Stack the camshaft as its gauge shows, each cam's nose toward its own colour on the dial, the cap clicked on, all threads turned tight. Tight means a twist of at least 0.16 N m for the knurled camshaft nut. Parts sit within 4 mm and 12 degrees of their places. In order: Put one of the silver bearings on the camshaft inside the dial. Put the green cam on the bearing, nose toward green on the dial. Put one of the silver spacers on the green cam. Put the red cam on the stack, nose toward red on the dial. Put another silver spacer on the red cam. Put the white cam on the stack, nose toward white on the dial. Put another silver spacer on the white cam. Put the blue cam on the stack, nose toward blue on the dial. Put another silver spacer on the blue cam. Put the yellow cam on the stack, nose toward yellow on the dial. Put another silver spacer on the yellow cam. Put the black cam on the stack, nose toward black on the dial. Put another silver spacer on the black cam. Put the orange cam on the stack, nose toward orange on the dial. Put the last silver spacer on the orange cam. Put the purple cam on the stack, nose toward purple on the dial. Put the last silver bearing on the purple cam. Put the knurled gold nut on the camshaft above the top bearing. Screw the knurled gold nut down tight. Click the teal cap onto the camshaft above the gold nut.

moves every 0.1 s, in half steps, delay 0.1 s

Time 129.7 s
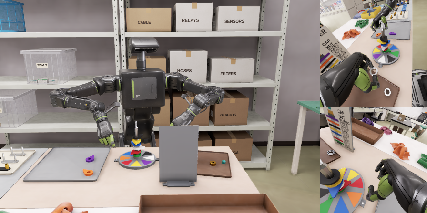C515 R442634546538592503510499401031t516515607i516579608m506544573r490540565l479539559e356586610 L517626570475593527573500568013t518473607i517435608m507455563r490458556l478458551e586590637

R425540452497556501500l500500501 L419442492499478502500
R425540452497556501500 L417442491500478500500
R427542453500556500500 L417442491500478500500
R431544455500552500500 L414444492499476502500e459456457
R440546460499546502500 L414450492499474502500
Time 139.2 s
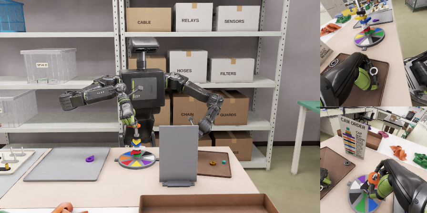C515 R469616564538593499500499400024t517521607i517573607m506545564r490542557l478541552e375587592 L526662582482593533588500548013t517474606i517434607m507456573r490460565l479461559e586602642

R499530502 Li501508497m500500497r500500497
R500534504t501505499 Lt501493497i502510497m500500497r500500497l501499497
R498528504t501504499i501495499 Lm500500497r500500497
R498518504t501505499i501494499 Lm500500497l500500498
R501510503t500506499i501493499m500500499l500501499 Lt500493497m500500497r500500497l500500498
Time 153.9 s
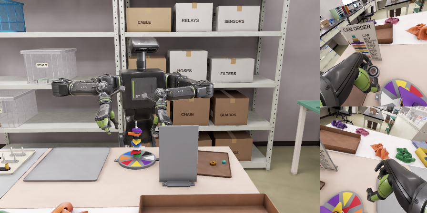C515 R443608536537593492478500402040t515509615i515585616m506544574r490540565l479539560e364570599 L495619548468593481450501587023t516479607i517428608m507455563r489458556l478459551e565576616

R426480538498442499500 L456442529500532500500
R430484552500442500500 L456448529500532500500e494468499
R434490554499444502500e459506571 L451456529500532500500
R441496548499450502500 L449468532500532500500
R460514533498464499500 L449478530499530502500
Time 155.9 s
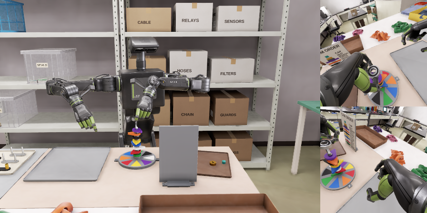C515 R419610551535592515541499409040t515509615i515585616m506544574r490540566l479539560e345574626 L469605562463593499500501600023t516479607i517428608m507455563r489458556l478459551e560568613

L503516504
L500520504
R503496504 L501522503
L501522503
L501524503
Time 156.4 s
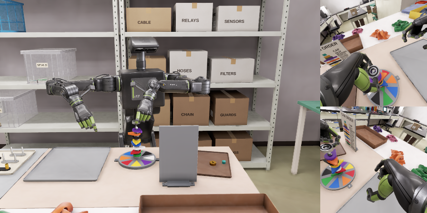C515 R419610551535592515541499409040t515509615i515585616m506544574r490540566l479539560e345574626 L470610562463593499500501600023t516479607i517428608m507455563r489458556l478459551e560572613

L501524503
L501520503
L503514504
L503508504
L502506501
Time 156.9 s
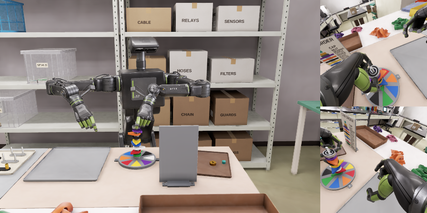C515 R419610551535592515541499409040t515509615i515585616m506544574r490540566l479539560e345574626 L470617562463593499500501600023t516479607i517428608m507455563r489458556l478459551e560575613

hold
L501500503
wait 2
Lt501495499i501505499
L501496503t499500500i500501500
Lt500502500i500498500
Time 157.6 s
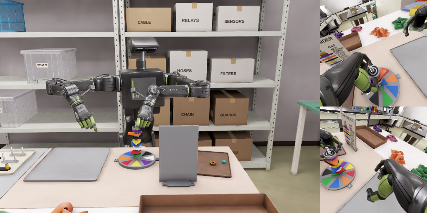C515 R419610551535592515541499409040t515509615i515585616m506544574r490540566l479539560e345574626 L470618562463593499500501600023t516479607i517428608m507455563r489458556l478459551e560576613

L501492503t499504500i500496500
L503484504t498506501i499494500m500501503r500501502l500501501
L505478503t499505501m500501506r501503503l501503503
L526476502t500502500i499498500r500501506l501502505
L549478501500502500500t502496499i501504500m500500509r500501508l501501508
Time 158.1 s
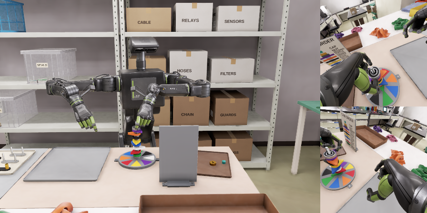C515 R419610551535592515541499409040t515509615i515585616m506544574r490540566l479539560e345574626 L470615562463593499500501600031t514485608i516422608m507456566r490459558l478460552e561575613

R504498502 L576492497499504497500t502495499r500500507e557494534
L593508494500508496500t500498500i500502499m500500504r500500504l500500503e562498541
L597524491500512491500t500495499i500505498m500500499r500499499l500500499e559506542
L594536488499514488500t500499499i500501499m499500500r500500501l501500500e551510540
L593538485499514488500t500497499i500504500m500500499r500500499l501500499
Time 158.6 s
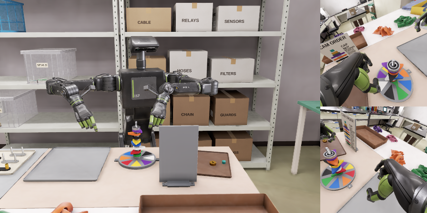C515 R419610551535592515541499409040t515509615i515585616m506544574r490540566l479539560e345573626 L490616561466594501505501600026t516482607i516425607m507456574r490460565l478461559e575574622

L591534484499516488500t501501500i500499501m500500501r500500501l500500501
L593536485497516487500m500500501
L593538485497516489500t500501500
L593538485497516489500
L593538485497516487500
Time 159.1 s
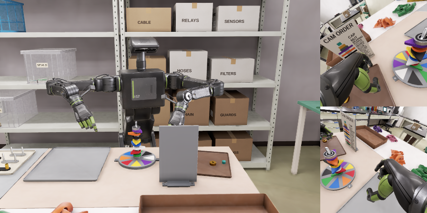C515 R419610551535592515541499409040t515509615i515585616m506544574r490540566l479539560e345574626 L515626557477597504520501598024t517480606i517427608m506456574r490460566l478461560e585578633

L592538487497516487500e518506525
L592538487495514488500
L593536485495514488500
L592538487495516488500
L592536487495516488500
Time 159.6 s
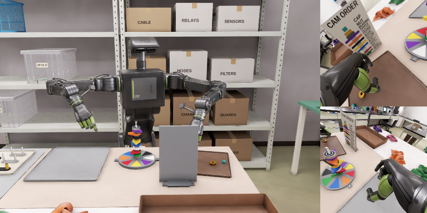C515 R419610551535592515541499409040t515509615i515585616m506544574r490540566l479539560e345574626 L540637553488599504533500594024t516480606i517426608m506456574r490460566l478461560e590581640

L592538487495516488500
L589542485494516490500
L582546486494514490500
L556550493497510494500
L530550498497506496500e490520493
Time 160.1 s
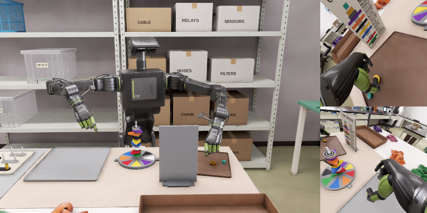C515 R419610551535592515541499409040t515509615i515585616m506544574r490540566l479539560e345574626 L565649549498600501547500588024t516480606i517426608m506456574r490460566l478461560e590588642

L512532499
L502512501
L499502502
L501500503
hold
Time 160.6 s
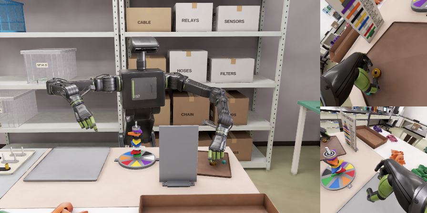C515 R419610551535592515541499409040t515509615i515585616m506544574r490540566l479539560e345573626 L569657548499600500549500587024t516480606i517426608m506456574r490460566l478461560e589591641

hold
hold
L501504503
L501510503
L501516503
L501516503t501495500i501506500
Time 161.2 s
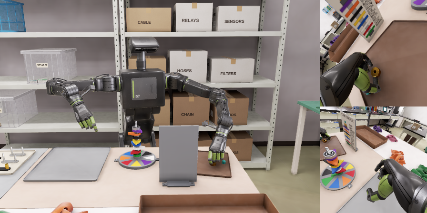C515 R419610551535592515541499409040t515509615i515585616m506544574r490540566l479539560e345573626 L569659548500600500549500587024t516480606i517426608m506456574r490460566l478461560e589592641

L499512502t501489500i501512500
L499506502
Li500499500
L501502503501500498500t500501499i501502498m500500499l501500499
L501502503t500498498i501506497m500500497r500500497l501500497
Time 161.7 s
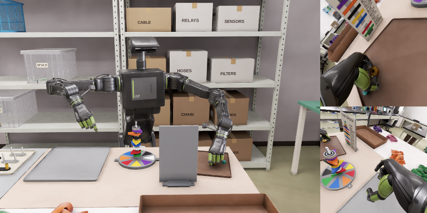C515 R419610551535592515541499409040t515509615i515585616m506544574r490540566l479539560e345573626 L569661548500600500549500587015t517474607i517431608m506456574r490460566l478461560e588594641

Lt500496498i501511496
Li501508497m500500497r500500497
Lt501492498i502510497m500500497r500500497l501499497
Lm500500497
Lm500500497r500500497
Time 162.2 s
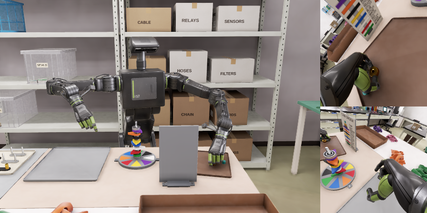C515 R419610551535592515541499409040t515509615i515585616m506544574r490540566l479539560e345573626 L569661548500600500549500587015t517475606i518433607m506456570r490460562l479460556e588594640

Lm500500497r500500497l500500498
hold
Lm500500497r500499497l500500498
hold
L501498503
L501488503m500499498r499499499l500499499
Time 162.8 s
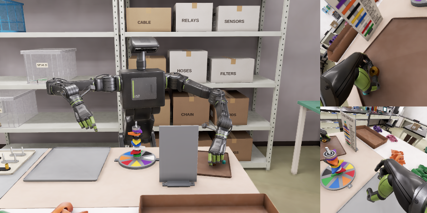C515 R419610551535592515541499409040t515509615i515585616m506544574r490540566l479539560e345573626 L569661549500600500549500587015t517475607i518433608m506456565r490459557l479460552e588593640

L499474502
L492458503
L481450506r500499499l500499499
L457446509
L434448511
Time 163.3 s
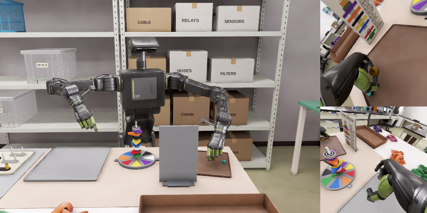C515 R419610551535592515541499409040t515509615i515585616m506544574r490540566l479539560e345573626 L566652549500600500549500587016t517475607i518433608m506455563r490458556l478459551e590590641

L421448513e503466495
L418448514
L418446514
L418446514
L420448515
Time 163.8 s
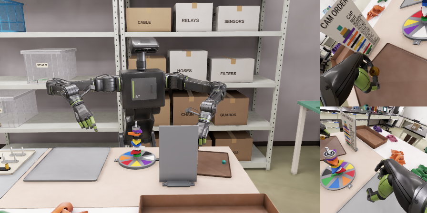C515 R419610551535592515541499409040t515509615i515585616m506544574r490540566l479539560e345574626 L545639552501600500549500587016t517475607i518433608m506455563r490458556l478458551e590582640

L417448516500502500500
L417448516
L418448514e478468468
L420448515
L420448515
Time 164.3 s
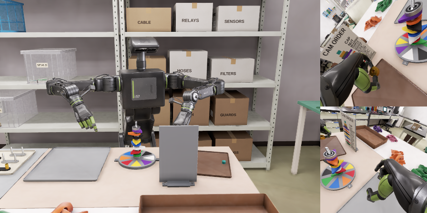C515 R419610551535592515541499409040t515509615i515585616m506544574r490540566l479539560e345574626 L522625555501600500549500587016t517475607i518433608m506455563r490458556l478458551e586575633

L420450515
L420448515
L420446515499502502500
L420448515e451464464
L417448516
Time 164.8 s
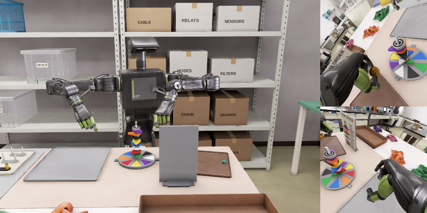C515 R419610551535592515541499409040t515509615i515585616m506544574r490540566l479539560e345574626 L500612558500600499550501587015t517475607i518433608m506455563r490458556l478458551e576568624

L417454516
L413466516
L413480516
L425492515
L442498513e452490480
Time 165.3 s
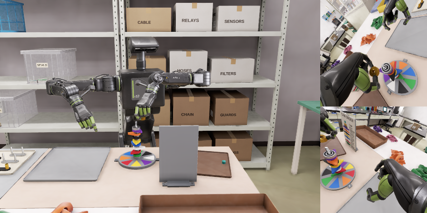C515 R419610551535592515541499409040t515509615i515585616m506544574r490540566l479539560e345573626 L475603562500600500550500587015t517475607i518433608m506455563r490458556l478458551e558560613

L469502507e472490490
R503496504 L491502504e487496495
L503502504e496502498
Le496502498
hold
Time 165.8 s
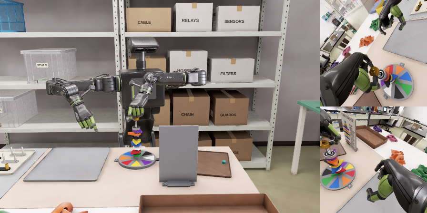C515 R419610551535592515541499409040t515509615i515585616m506544574r490540566l479539560e345574626 L470604562500600499550501587015t517475607i518433608m506455563r490458556l478458551e554559612

hold
L501500503
L501502503
L503506504
L503508504
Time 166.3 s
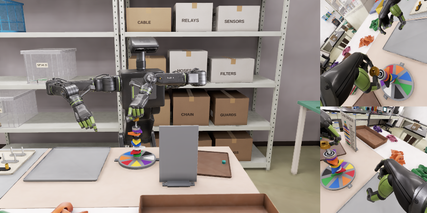C515 R419610551535592515541499409040t515509615i515585616m506544574r490540566l479539560e345574626 L470605562500600499550501587015t517475607i518433608m506455563r490458556l478458551e554559612

L501510503
L501508503
L501508503
L501510503
L503510504
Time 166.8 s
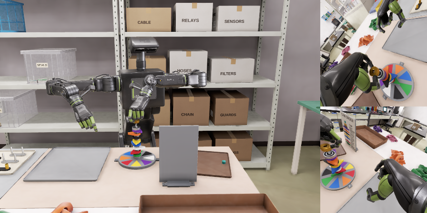C515 R419610551535592515541499409040t515509615i515585616m506544574r490540566l479539560e345574626 L470608562500600499550501587015t517475607i518433608m506455563r490458556l478458551e555561612

L503508504
L501508503
L501510503
L501508503
L503508504
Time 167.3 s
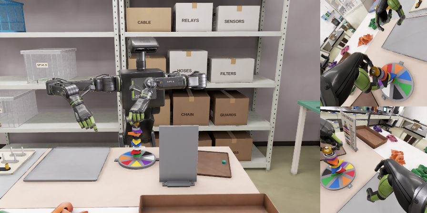C515 R419610551535592515541499409040t515509615i515585616m506544574r490540566l479539560e345574626 L470611562500600499550501587015t517475607i518433608m506455563r490458556l478458551e555563611

hold
hold
hold
L500500504500520500500t501493497i501509496r500499500
L500498504500542500500t501494498i501508497
L498498504500564500500t501495498
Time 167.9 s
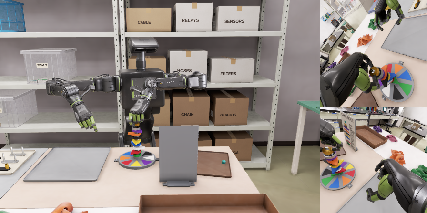C515 R419610551535592515541499409040t515509615i515585616m506544574r490540566l479539560e345574626 L470612562500600499558501581015t517475607i517433608m506455563r490457556l478458551e556565612

L498496504500578500500t500495498
L500496504500582500500i501507497
L500498504500588500500
L500498504500590500500t500496498
L500496504499596502500
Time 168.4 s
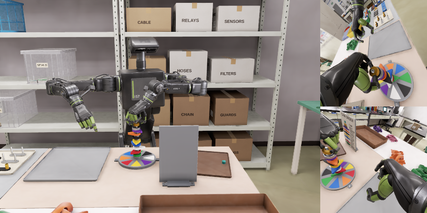C515 R419610551535592515541499409040t515509615i515585616m506544574r490540566l479539560e345574626 L470612562500600501595500530015t517475607i517433608m506455563r490457556l478458551e554573610

L500498504497606501500
L499498506499598502500t500498499i501504499e399486477
L501498507500574500500t499500500i500501500
Lt500502500i500498500
L503498504498492499500t500504500i500496500
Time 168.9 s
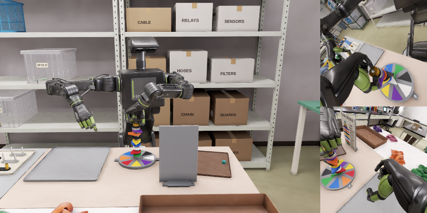C515 R419610551535592515541499409040t515509615i515585616m506544574r490540566l479539560e345573626 L469612563498600502586502449016t517475607i517432608m506455563r490457556l478458551e533575605

L504498502498450499500e559500508
L506498501499414497500
L506498501498398499500m500500501
L504498502497402501500t500499500m500501505r500500503l500501501
L503498504497408501500i500500499m500500506r500501504l501502505e558456523
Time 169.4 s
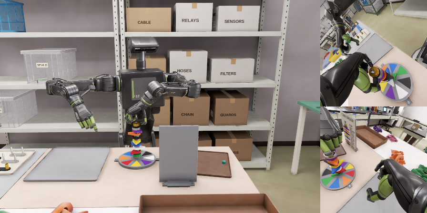C515 R419610551535592515541499409040t515509615i515585616m506544574r490540566l479539560e345573626 L470612562500600501600500505022t517479607i517429608m506455564r490457556l478458551e552573609

L503498504499414502500m500500506r500502507l500502504
L503496504499418502500m500500506r500501504l501502504
L503498504500420500500m500501505r500500503l500501504
L503498504500418500500r500500502e487490495
L501498503499416502500l500499503e476526485
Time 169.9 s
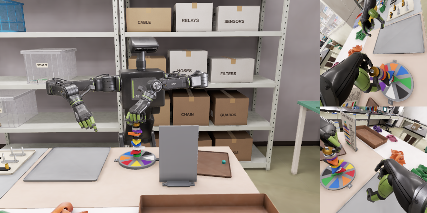C515 R419610551535592515541499409040t515509615i515585616m506544574r490540566l479539560e345573626 L470612562500600499573500569020t517478607i517429608m506456572r490458562l479461556e556561613

L502496501499406502500m500500501r500500502l501500502
L502496501500396500500t500499499i500501500r500501502
L501496503500406500500t500495499i500505500
L500498504500432500500t500495500
L503498504501472498500
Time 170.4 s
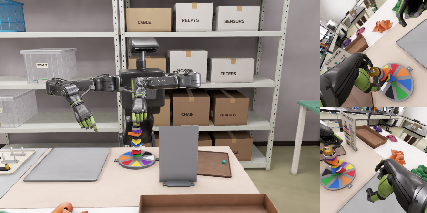C515 R419610551535592515541499409040t515509615i515585616m506544574r490540566l479539560e345573626 L470612563500600499497501600018t517477606i517430608m506457574r490459566l479461560e544561608

L504498502501512498500t500499499i500501499
L504498502500554500500t501496498i501505497m500500497r500500498l500499498
L502500501500588500500t501492497i502508496r500500497l501500497e566518516
L502498501500602500500m500500497
L501498503499598502500t500491497i501509497m500500497r500500497l501500497e550516517
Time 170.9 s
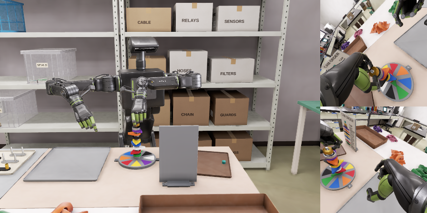C515 R419610551535592515541499409040t515509615i515585616m506544574r490540566l479539560e345573626 L470612562501600500529500596015t518475606i518432607m506457572r490459564l479461557e552564610

L499498502501592503500m500500497r500500497
L499498502499588502500m500500497l500500498
L499498502499586502500t500491497m500500497r500500497l500500498
Re500500500 L501498503500588500500e479532489
L499498502500590500500m500500497r500499497l500499498
